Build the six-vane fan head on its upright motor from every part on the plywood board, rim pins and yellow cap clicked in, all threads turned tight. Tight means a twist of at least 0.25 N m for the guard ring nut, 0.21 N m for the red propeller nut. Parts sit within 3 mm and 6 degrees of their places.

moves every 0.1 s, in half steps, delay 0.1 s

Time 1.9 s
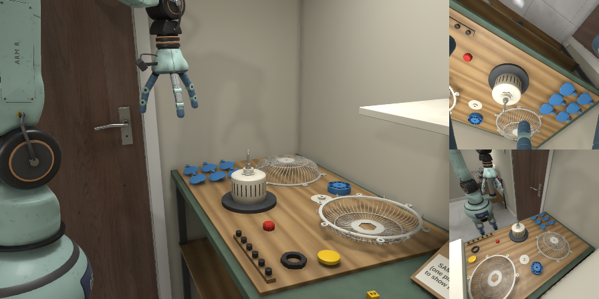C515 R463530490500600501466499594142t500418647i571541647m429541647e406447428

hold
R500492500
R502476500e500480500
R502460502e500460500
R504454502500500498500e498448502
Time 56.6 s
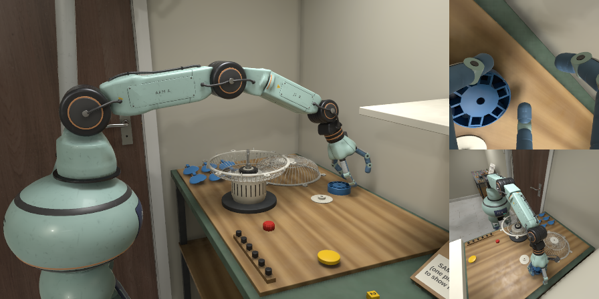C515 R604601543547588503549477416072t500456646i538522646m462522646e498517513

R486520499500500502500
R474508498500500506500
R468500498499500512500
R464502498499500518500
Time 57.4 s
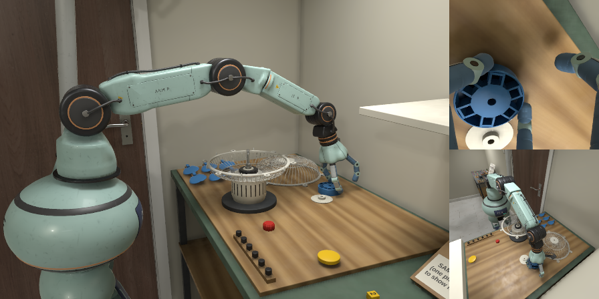C515 R592605543530595502552485416072t500456646i538522646m462523646e497513513

R492482499
R502466500500500502500
R504476500500500502500
hold
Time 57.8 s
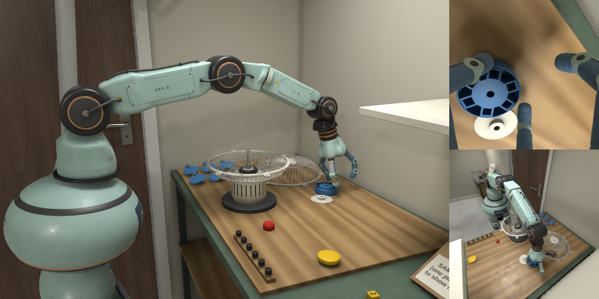C515 R591600542527596502553487416072t500456646i538522646m462523646e497512513

R502500500
hold
R498496500500502500500t500494500i505503500m494503500
R494486500502512504500t500491500i508505500m492504500
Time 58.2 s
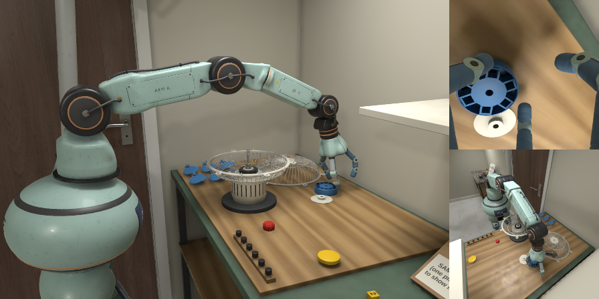C515 R591600542527596502552487416074t500455646i539522646m461523646e497512513

R490476499506528508500
R480478497513558513500
R470486498517586519500
R464496498515596523500
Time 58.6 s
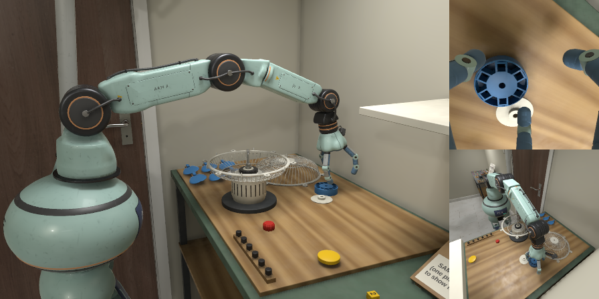C515 R586596542518598501515499401089t500447646i546527646m455526646e497510513

R466500498513592523500
R474506498509576517500
R480512497505554512500
R490510499500528508500
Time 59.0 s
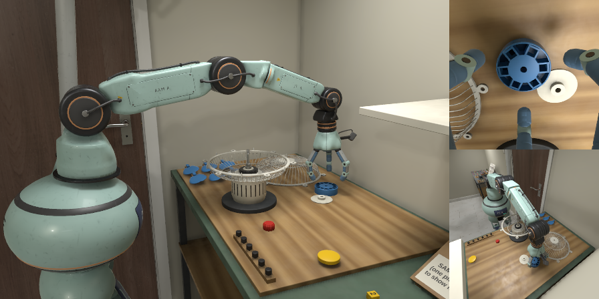C515 R580597542506600502459504409090t500447646i546527646m455526646e497512512

hold
hold
hold
R498522500
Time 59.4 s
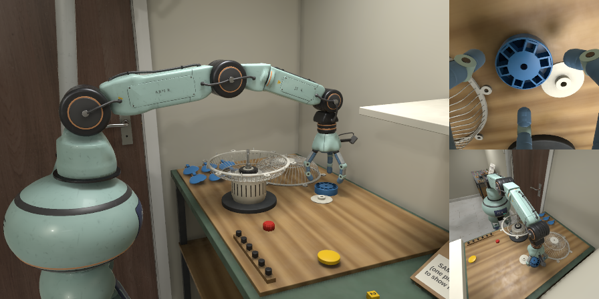C515 R580597542504600502456503410090t500447646i546527646m455526646e498514512

R498544502
R500552502
R500542500
R500526500
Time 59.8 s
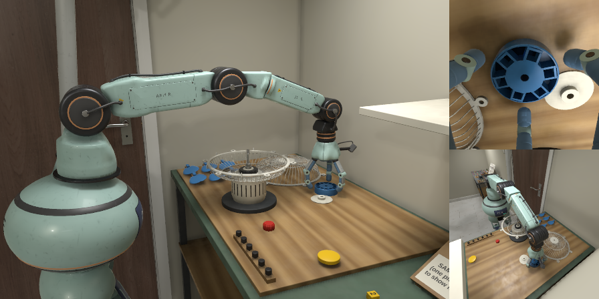C515 R580607542504600501456503410090t500447646i546527646m455526646e498521513

hold
hold
hold
Rt500506500i495497500m505497500
hold
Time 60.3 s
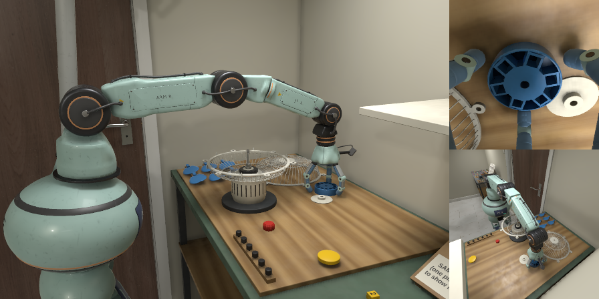C515 R580608542504600502456503410090t500447646i546527646m455526646e498522513

hold
Rt500505500i496497500m504497500
Ri496497500m504497500
Rt500505500i496497500m504497500
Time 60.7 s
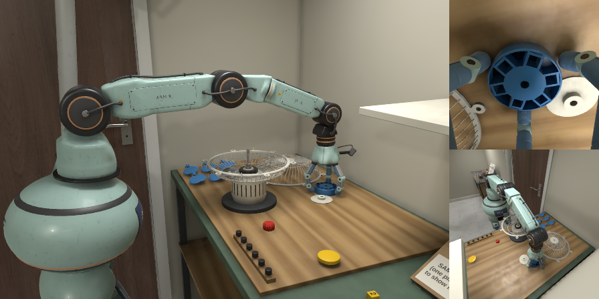C515 R580608542504600502456503410076t500455646i540523646m460523646e498522513

Rt500504500i496498500m504498500
Rt500499500i500500501m504498500
Rt500503500i496498500m504498500
Rt500512498i484491497m515492497
Rt500521495i474485492m525486492
Rt500523493i471483489m528484489
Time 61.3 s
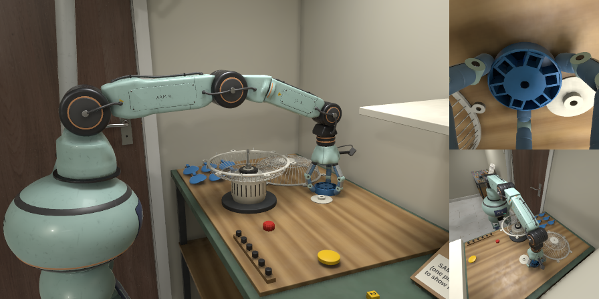C515 R580608542504600502456503410068t500458646i537521647m465520647e498522513

R500490500
R500470500t500522494
R500442500
R500418500
R492402497
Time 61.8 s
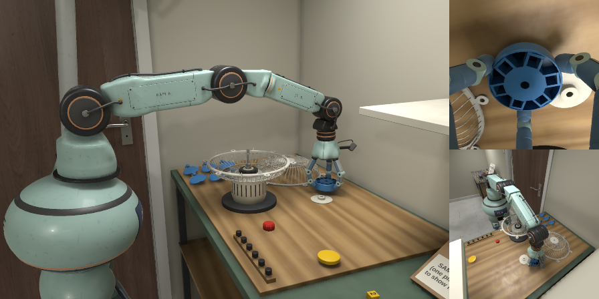C515 R580599542505600502456503410067t500459646i537522646m465520646e497513513

R474394494500498500500
R451396489
R429408484500500502500
R415420479
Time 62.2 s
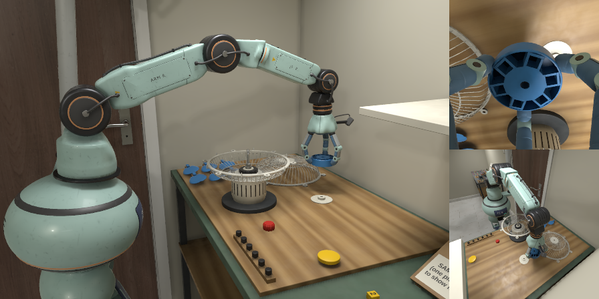C515 R572577540505600502457504410067t500459646i537522646m465520646e489486510

R404432478
R400444476498498504500
R394452475
R388464475
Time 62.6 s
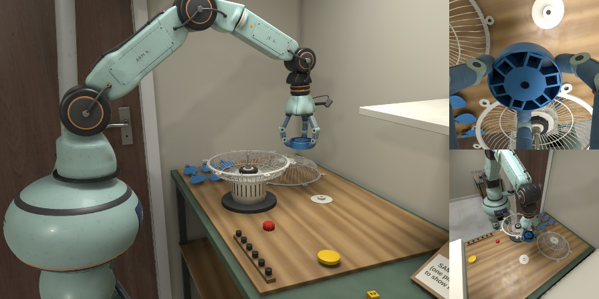C515 R551563535504600502457503410067t500459646i537522646m465520646e473463505

R384478473
R386490473
R392500475
R407506480
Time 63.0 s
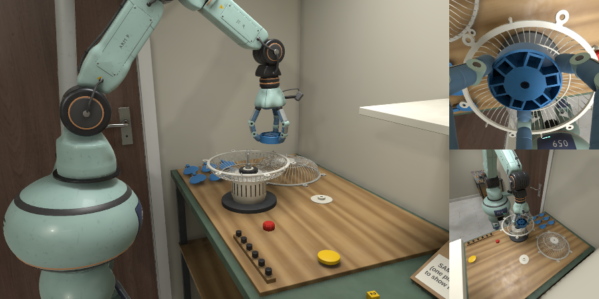C515 R526560529504600502457503410067t500459646i537522646m465520646e456448500

R433512486
R461514490
R486508495
R498502498498498502500
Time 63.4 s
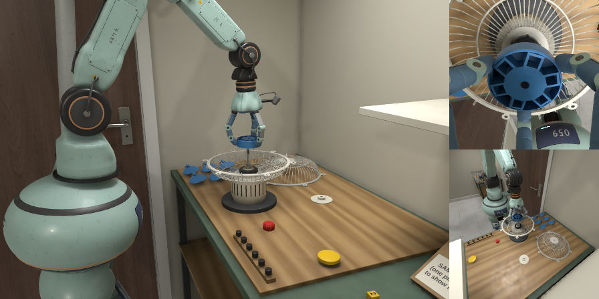C515 R513562526504600501457503410067t500459646i537522646m465520646e450445499

hold
R500500502500500502500
Ri473482489
hold
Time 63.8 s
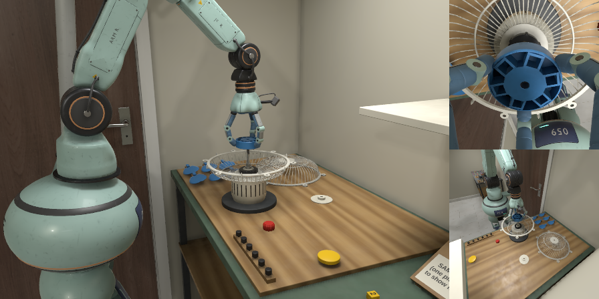C515 R513562526502600501458502409067t500459646i537521646m465520646e451445499

R500510500
R500526500500500498500
R500534502
R500530502502502498500
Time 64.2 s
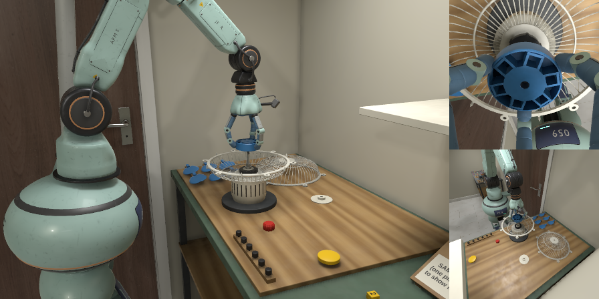C515 R513566526503600501458502409067t500459646i537521646m465520646e453446500

R500520500
hold
hold
hold
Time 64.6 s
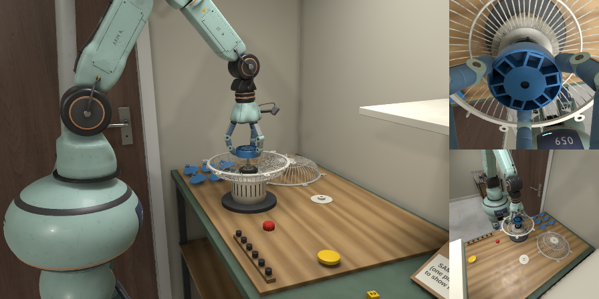C515 R513569526504600502457503410067t500459646i537521646m465520646e454447500

R500524500
R500546500
R500544500m526483489
R500532500
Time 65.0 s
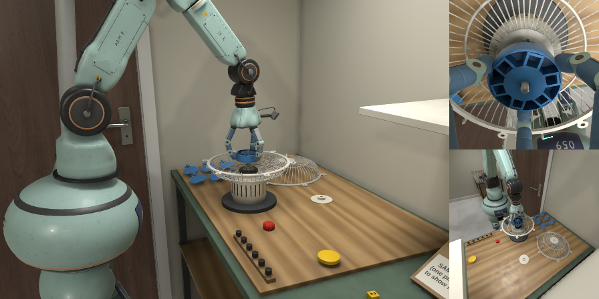C515 R513575526503600502457503410067t500459646i537521646m465520646e458450502

R500516500
hold
R500500500
hold
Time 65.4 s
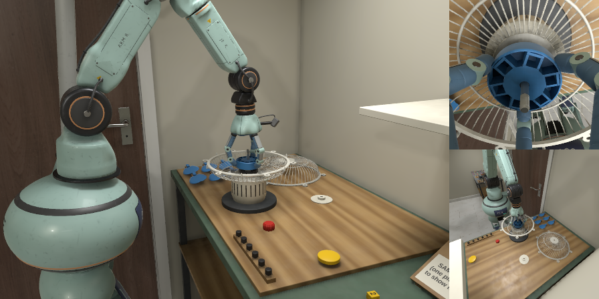C515 R513578526504600502457503410069t500457646i538521646m464520646e459451502

Rt500517496i479487493m520488493
Rt500506499i493495499m507496499
Rt500499500i501500500m499500500
R500498500t500497500i502501500m497501500
R500496500t500495500i504502500m496502500
R500482500t500493500i506504500m493505500
R500464500t500495500i505503500m494504500
R500442500i502502500m497503500
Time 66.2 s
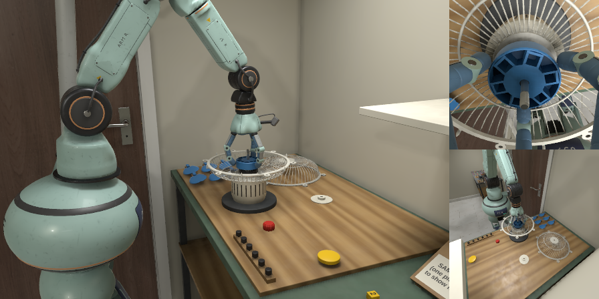C515 R514575526504600502457503410081t500451646i543524646m459524647e457449501

R500432500m499501500
R500436500
R500452500
R502472500
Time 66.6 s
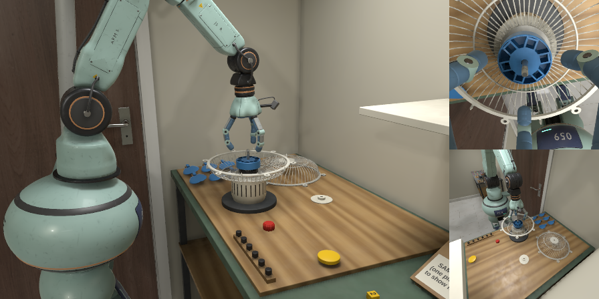C515 R513562526504600502457503410084t500450646i544525646m457525646e449444498

hold
hold
hold
B500502500
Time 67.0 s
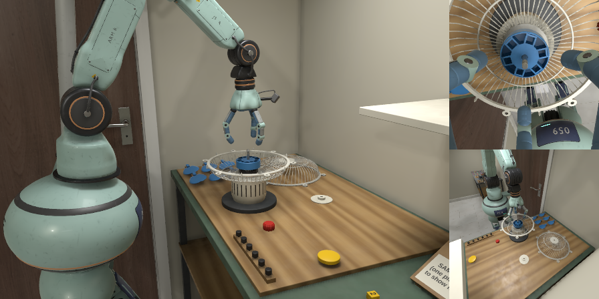C515 R514560526504600502457503410085t500450646i544525646m457525646e449444498

B500507500
B500514500
B500521500
R498500504 B500527500
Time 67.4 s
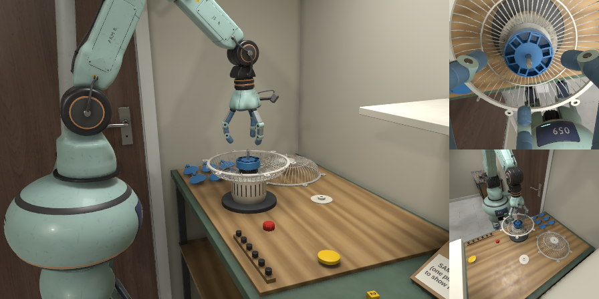C515 R512560529504600502457503410085t500450646i544525646m457525646e447444503

B500531500
B499533500
B499533500
B500531500
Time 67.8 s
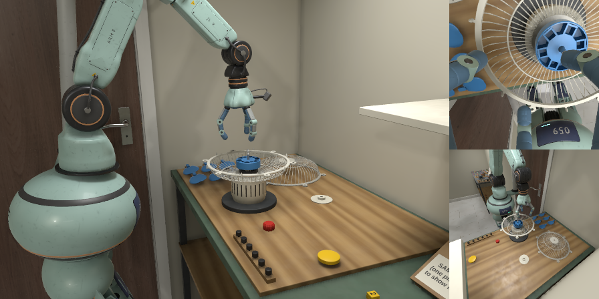C515 R508560543504600502457503410085t500450646i544525646m457525646e443444517

B500528501
B500524501
B500517500
B500510500
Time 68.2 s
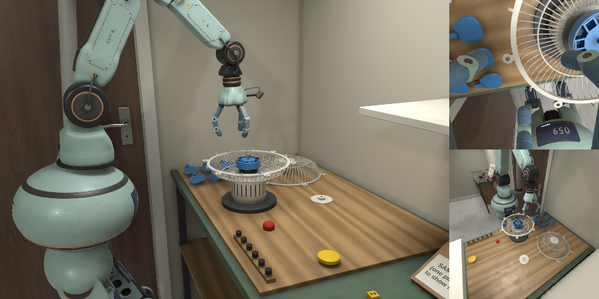C515 R504560554504600502457503410085t500450646i544525646m457525646e439444526

R502500496500500500500
hold
hold
hold
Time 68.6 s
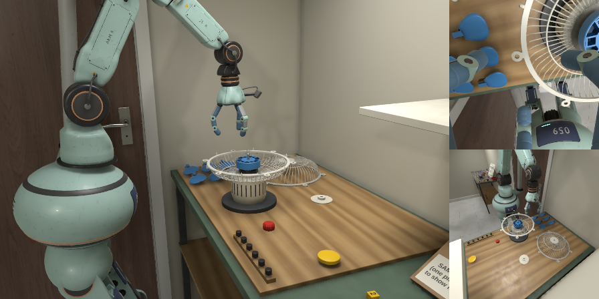C515 R503560555504600502457503410085t500450646i544525646m457525646e439444527

hold
R498504506500478500500
R499508512498452500500
R499510518498430500500
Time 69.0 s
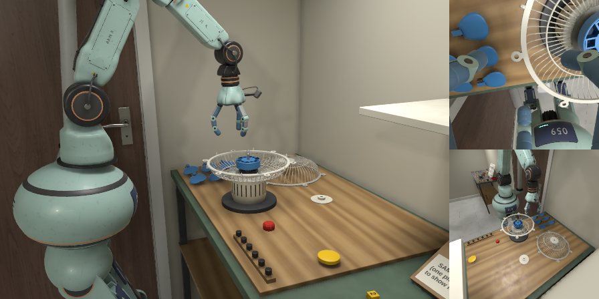C515 R503560556504600502468503405085t500450646i544525646m457525646e440445528

R498512524498412500500
R498516526498398498500
R498518526498394498500
R498516526496394500500
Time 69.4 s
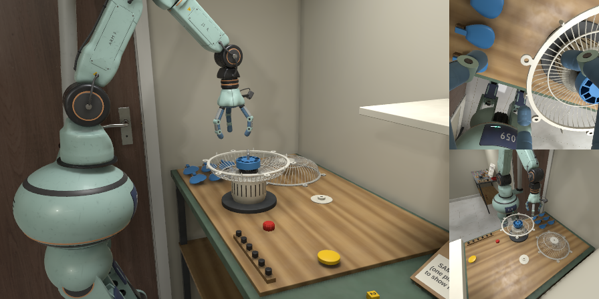C515 R503564561503600502535500406085t500450646i544525646m457525646e442446531

R498516528496394500500
R496516528498396500500
R496516526500394500500
R498516526498392500500
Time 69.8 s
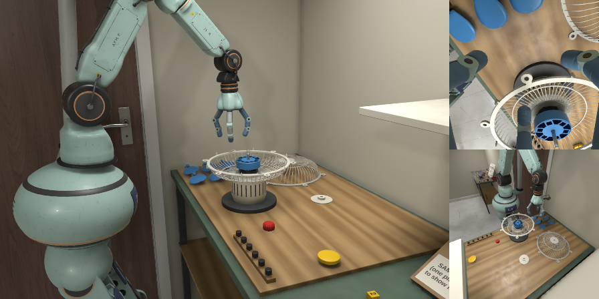C515 R502567567503600501591498459085t500450646i544525646m457525646e444449534

R498516526498392500500
R498516528498394500500
R496516526498394500500
R496516526498394500500
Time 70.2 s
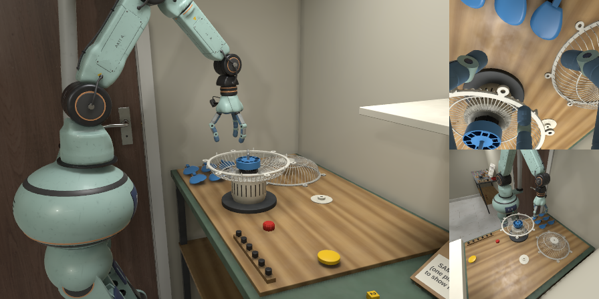C515 R501571573502600501592498538085t500450646i544525646m457525646e446451538

R498516526500394500500
R498518526500394500500
R498520528498392500500
R498520528498394500500
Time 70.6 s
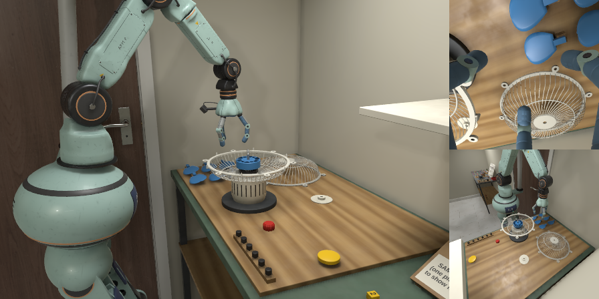C515 R501574579502600501537498593085t500450646i544525646m457525646e449454542

R498520526500394500500
R496522526500392500500
R496524526498394500500
R498526528498392500500
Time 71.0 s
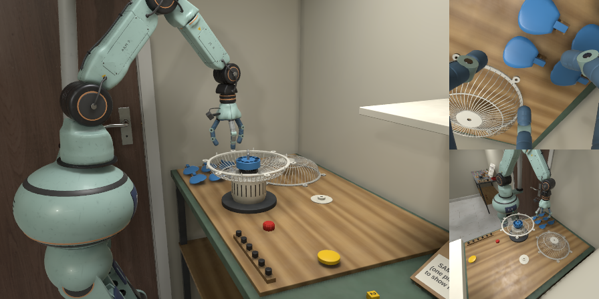C515 R500579585501600501458500591085t500450646i544525646m457525646e451458547

R498528526500394500500
R498530526500396500500
R498534526500394500500
R496544526500398500500
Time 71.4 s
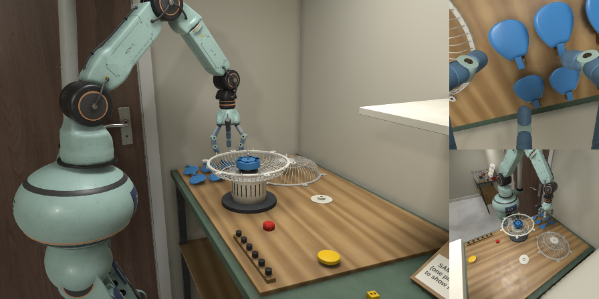C515 R500585591501600500406501534085t500450646i544525646m457525646e454462552

R498550524500406500500
R497554516500432502500
R499552508500458500500
R498534504502480500500
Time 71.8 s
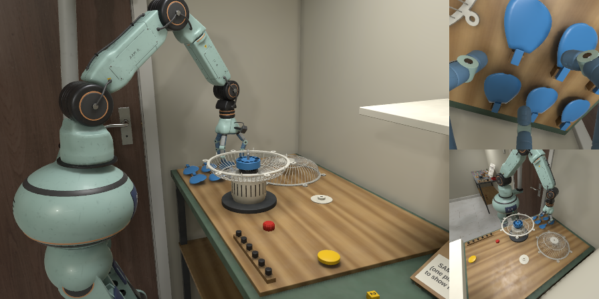C515 R499596595500600500403500475085t500450646i544525646m457525646e458470557

hold
hold
hold
Rt500511500i490494500m509495500
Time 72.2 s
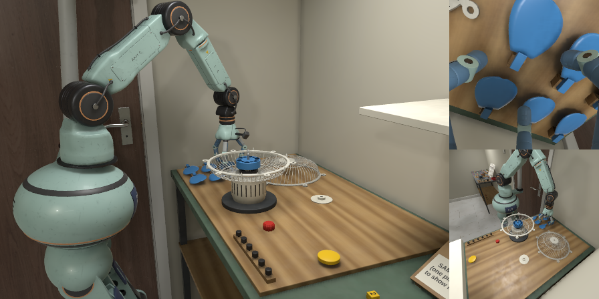C515 R499599596500600501405500469085t500450646i544525646m457525646e458471558

Rt500514501i494496502m506496502
Rt500513501i495497503m505497503
Rt500513500i495497502m505497502
Rt500511499i495497502m505497502
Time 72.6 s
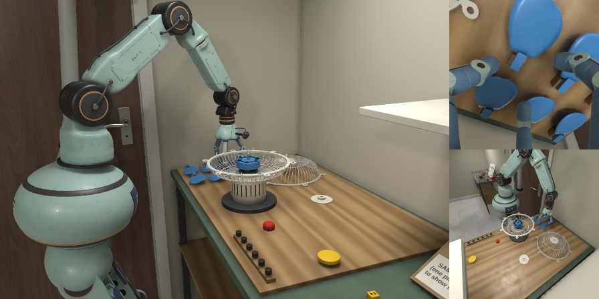C515 R499599596500600501405500470064t500465647i537521649m463521649e458471558

Ri494497502m506496502
Rt500504500i494496501m507496501
Ri492495500m508495500
Ri491495499m509495499
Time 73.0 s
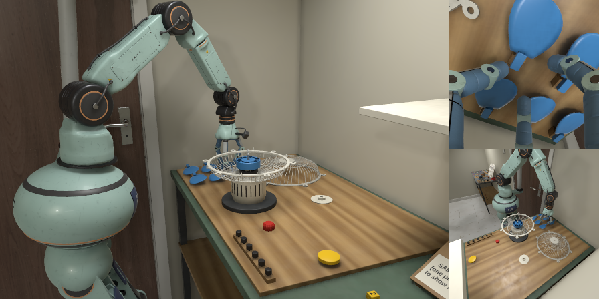C515 R499599596500600501405500470047t500473647i530517650m471517650e458471558

Ri491495499m509495499
Ri491495499m509495499
Ri491495499m509495499
Ri491495498m509495498
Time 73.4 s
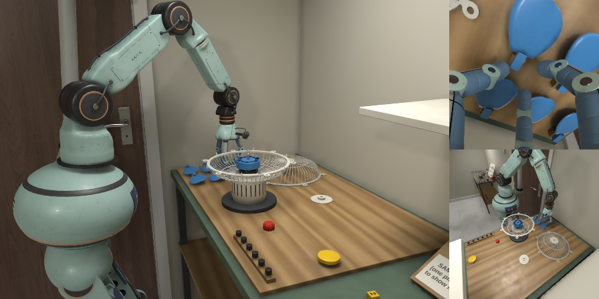C515 R499599596500600501405500470031t500474647i519511649m481511649e458471558

Ri491495498m509495498
Ri492496498m507496498
R502514500
R504528500500498500500
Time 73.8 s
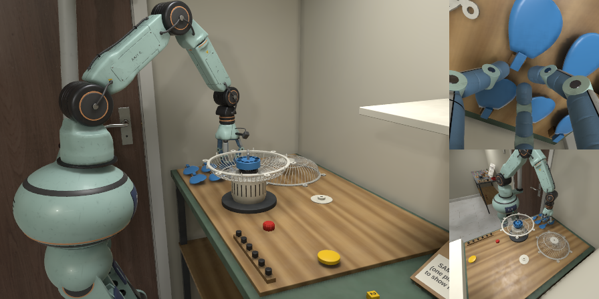C515 R499600596500600501405500470017t500474647i510506647m490506647e459471558

R504532500
R502526500
R500514500
hold
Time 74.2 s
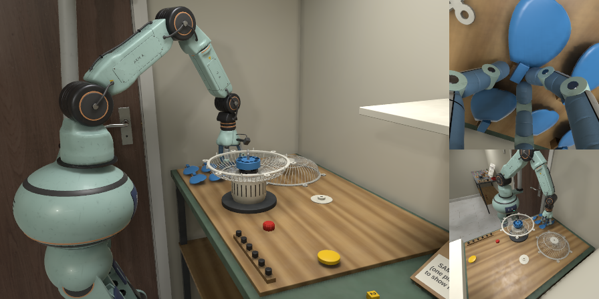C515 R500605596500600501405500469015t500474647i509505647m491505647e461475559

Rm501500500
hold
Rt500505500i495497500m504498500
hold
Rt500506500m504498500
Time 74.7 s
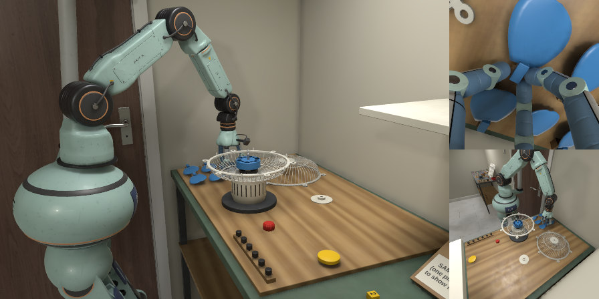C515 R499605596500600501405500469010t500477647i507504648m493504647e461475559

R500504498t500503500m502499500
Rt500506497i491494494m508495495
R500504498498500500500t500512494i483490488m516491489
Rt500516492i478487483m521488484
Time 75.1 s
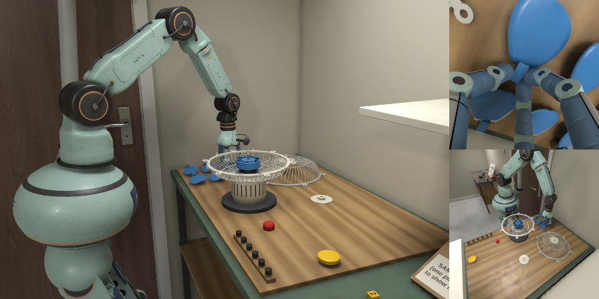C515 R499605596500600501405500469007t500479646i506503647m494503646e461475559

hold
Rm520489486
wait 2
R502500500t500515493
R502496500
R500476502500504500500
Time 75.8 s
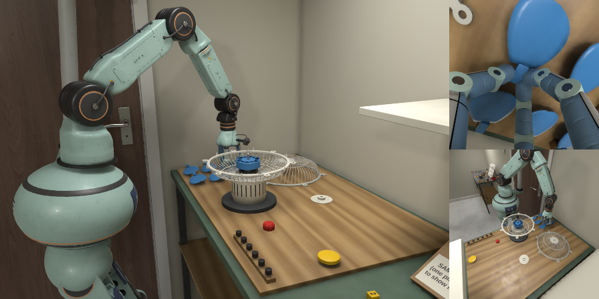C515 R499605596500600500405500469006t500480646i506503647m495503646e460475559

R500450500500508500500
R496420492500518500500
R493400484498528500500
R484390469498534500500
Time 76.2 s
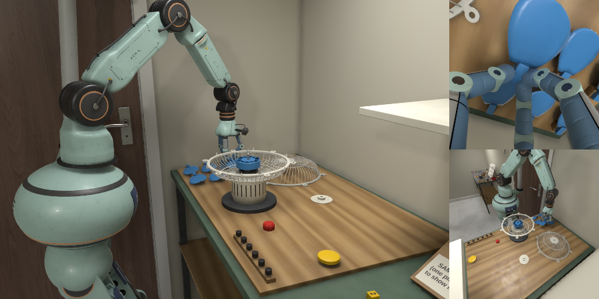C515 R499589594500600500402500481005t500480646i505503647m495503646e454465554

R473392450496536502500
R472400432496536502500
R477414417496538502500
R490434398496540500500
